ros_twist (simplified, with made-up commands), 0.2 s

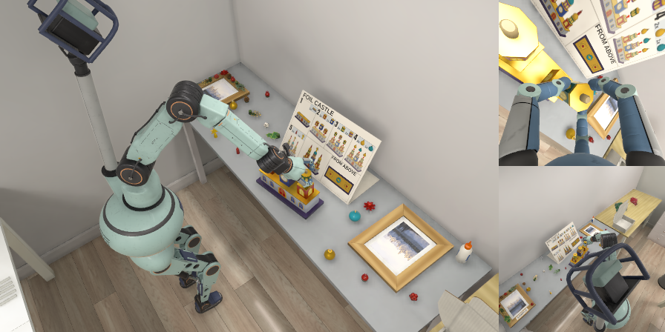R 508 -333 209, 64 -2 -77, 38 -86 34, 35, tips 0 -28 146, 18 9 145, -24 14 146. Base. Camera -157 -1135 1474, 30 58 -75, 82 -56 -10

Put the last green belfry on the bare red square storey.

twist: {linear: {x: 0.002, y: 0.020, z: -0.034}, angular: {x: 0.11, y: 0.00, z: 0.06}}
gripper: {position: 0.020}
thumb: {thumb_x: 0.000, thumb_y: -0.014, thumb_z: 0.007}
index: {index_x: 0.019, index_y: 0.012, index_z: 0.010}
middle: {middle_x: -0.015, middle_y: 0.007, middle_z: 0.010}
cmd_vel: {linear: {x: 0.000, y: 0.000}, angular: {z: 0.00}}
